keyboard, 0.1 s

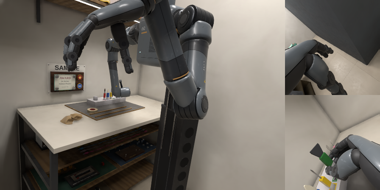R -187 271 1409, -75 26 61, 63 -1 78, 16, tips 17 31 123, 25 64 124, 6 63 125, -14 42 56. L -82 17 346, -1 100 0, 89 1 45, 96, tips 17 13 122, 29 -106 123, 6 -107 125, -18 -107 121. Base. Camera 402, 2 20 98, 99 -11 0

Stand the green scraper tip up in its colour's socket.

R> a8 f2 w8 x15
